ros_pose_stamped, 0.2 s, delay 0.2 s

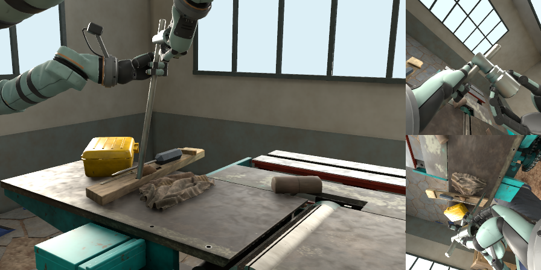R 496 -300 350, 50 86 -3, -19 8 -98, 26, tips 14 18 104, 18 56 105, 3 56 104. L 513 -297 292, 25 -97 0, -96 -25 12, 0, tips 52 -83 65, 19 -39 47, 4 -38 45. Camera -136 -827 325, 80 57 -20, 58 -82 1
right_pose: {position: {x: 0.4958, y: -0.2995, z: 0.3499}, orientation: {x: -0.670, y: 0.257, z: -0.110, w: 0.687}}
right_gripper: {position: 0.0259}
right_thumb: {thumb_x: 0.0139, thumb_y: 0.0175, thumb_z: 0.1044}
right_index: {index_x: 0.0181, index_y: 0.0557, index_z: 0.1049}
right_middle: {middle_x: 0.0033, middle_y: 0.0563, middle_z: 0.1041}
left_pose: {position: {x: 0.5130, y: -0.2970, z: 0.2924}, orientation: {x: 0.584, y: -0.401, z: 0.532, w: 0.464}}
left_gripper: {position: 0.0000}
left_thumb: {thumb_x: 0.0516, thumb_y: -0.0834, thumb_z: 0.0647}
left_index: {index_x: 0.0192, index_y: -0.0387, index_z: 0.0473}
left_middle: {middle_x: 0.0043, middle_y: -0.0379, middle_z: 0.0447}

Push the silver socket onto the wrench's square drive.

right_pose: {position: {x: 0.4880, y: -0.3112, z: 0.3449}, orientation: {x: -0.636, y: 0.244, z: -0.116, w: 0.723}}
right_gripper: {position: 0.0111}
right_thumb: {thumb_x: 0.0169, thumb_y: 0.0511, thumb_z: 0.0914}
right_index: {index_x: 0.0168, index_y: 0.0343, index_z: 0.0964}
right_middle: {middle_x: 0.0038, middle_y: 0.0456, middle_z: 0.1007}
left_pose: {position: {x: 0.5117, y: -0.2996, z: 0.2932}, orientation: {x: 0.588, y: -0.408, z: 0.530, w: 0.455}}
left_thumb: {thumb_x: 0.0536, thumb_y: -0.0800, thumb_z: 0.0666}
left_index: {index_x: 0.0194, index_y: -0.0408, index_z: 0.0458}
left_middle: {middle_x: 0.0043, middle_y: -0.0408, middle_z: 0.0435}
